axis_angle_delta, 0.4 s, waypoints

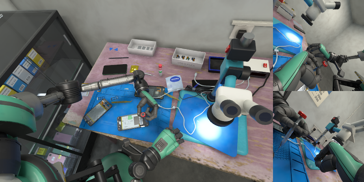R 495 46 49, 60 10 -79, 76 24 61, 0, tips 13 40 123, 21 49 125, 4 50 125, -12 51 122, -28 53 109. L 410 146 93, -77 -62 -14, -63 77 2, 0, tips 17 -38 106, 19 -54 107, 7 -45 63, -10 -43 56, -22 -41 51. Camera 362 -77 694, 13 52 -84, 88 -45 -15

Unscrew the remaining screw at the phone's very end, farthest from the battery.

right position: 0.0 0.0 0.0; gripper: 0.0; thumb: 0.2 0.3 0.0; index: 0.1 0.2 0.0; middle: 0.0 0.0 0.0; ring: 0.0 0.0 0.0; little: 0.0 0.1 0.0
left position: -0.1 0.0 -0.6; rotation: 0.10 0.08 -0.99 3.6; thumb: 0.3 -1.4 -0.8; index: 0.4 1.5 -1.1; middle: 0.0 0.0 0.0; ring: 0.0 0.0 0.0; little: 0.1 0.0 0.1
